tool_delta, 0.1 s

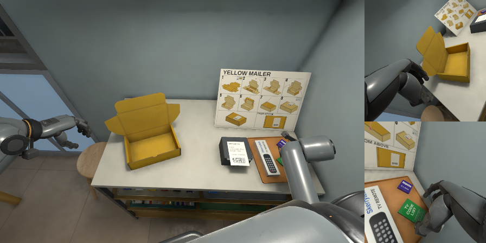R 479 610 310, -1 100 0, 86 1 50, 45, tips 17 5 121, 27 88 123, 6 44 75, -13 40 67. L -359 472 314, 6 99 9, -45 11 -89, 34, tips 17 -22 124, 26 -72 125, 6 -72 125, -15 -72 121. Base. Head -17 50. Camera 692, 0 77 64, 100 0 0

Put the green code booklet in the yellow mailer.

R498504506500500501501t499500501i500500500m500500500r500500500 L499500500500500500499t500500500i500500500m500500500r500500500 B500500500 E500500
